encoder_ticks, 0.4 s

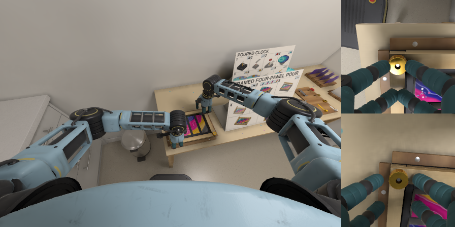R joints 66 33 -86 71 74 -75 -158, 538 -200 42, -1 0 -100, -95 -30 1, 32, tips 19 -24 131, 19 24 131, -19 24 131, -19 -24 131. L joints 58 14 -93 101 -123 86 100, 331 -28 43, -1 0 -100, 98 20 -1, 15, tips 19 15 131, 19 -16 131, -19 -6 127, -19 6 128. Torso joints 760. Base. Head 0 57. Camera 124 -1 646, 54 0 -84, 0 -100 0
2801,2424,1067,2854,2889,1192,247,32,19,-24,131,19,24,131,-19,24,131,-19,-24,131,2705,2209,991,3197,652,3023,3191,15,19,15,131,19,-16,131,-19,-6,127,-19,6,128,760,0,0,2048,2049,2700

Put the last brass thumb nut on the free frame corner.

2801,2423,1067,2853,2889,1192,246,32,18,-25,131,19,24,131,-19,24,131,-19,-25,131,2790,2216,893,3243,705,2954,2588,0,19,4,127,20,1,123,-19,-1,124,-19,0,124,760,0,0,2048,2051,2700
